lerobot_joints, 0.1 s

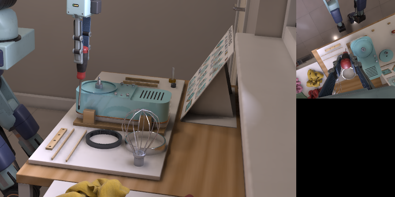R joints 12 9 -18 121 3 51 -21, 361 -179 976, -1 0 -100, 19 98 0, 31. Torso joints 328. Base. Camera 685 -1514 1366, -8 93 -35, 99 11 6
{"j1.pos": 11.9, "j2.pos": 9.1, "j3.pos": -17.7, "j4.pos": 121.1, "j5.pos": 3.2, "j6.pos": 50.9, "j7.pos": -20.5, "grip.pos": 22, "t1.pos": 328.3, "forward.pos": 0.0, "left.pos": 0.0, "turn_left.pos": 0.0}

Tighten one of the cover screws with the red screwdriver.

{"j1.pos": 13.1, "j2.pos": 8.9, "j3.pos": -14.9, "j4.pos": 119.2, "j5.pos": 3.2, "j6.pos": 52.5, "j7.pos": -38.5, "grip.pos": 16, "t1.pos": 328.4, "forward.pos": 0.0, "left.pos": 0.0, "turn_left.pos": 0.0}
